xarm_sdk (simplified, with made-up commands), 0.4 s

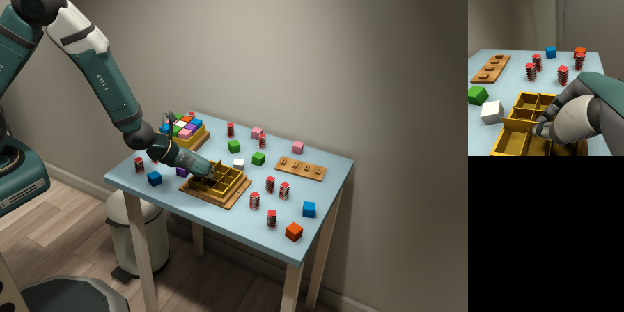R 449 -362 55, 68 5 -73, -4 -99 -11, 0, tips 15 42 125, 16 54 126, 7 44 69. Base. Camera -233 -916 743, 67 46 -59, 58 -81 2
arm.set_servo_cartesian([448.8, -362.0, 54.8, -171.7, -42.0, -7.6])
arm.set_gripper_position(0)
arm.move_thumb(15.0, 42.3, 124.5)
arm.move_index(16.4, 54.4, 125.6)
arm.move_middle(6.7, 43.7, 69.4)
base.move(0.0, 0.0, 0.0)

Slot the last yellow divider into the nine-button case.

arm.set_servo_cartesian([447.8, -360.7, 48.5, -171.6, -41.6, -7.7])
arm.move_thumb(16.8, 47.4, 122.5)
arm.move_index(17.2, 49.2, 123.9)
arm.move_middle(6.7, 43.7, 68.4)
